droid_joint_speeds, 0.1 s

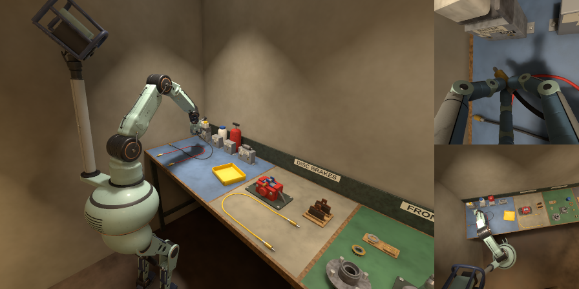R joints 4 33 94 52 22 97, 650 22 969, 52 25 -82, -67 -48 -57, 6, tips 0 -10 142, 11 4 143, -10 5 143. Torso joints 281. Base. Camera -609 -787 1534, 82 41 -41, 45 -89 0

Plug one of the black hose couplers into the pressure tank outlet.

[0.08, -0.22, 0.51, -0.09, -0.73, 0.54, 1.00, 0.000, 0.000, 0.000, -0.010, 0.000, -0.001, 0.000, 0.000, 0.000, 0.000, 0.000, 0.000, 0.00]
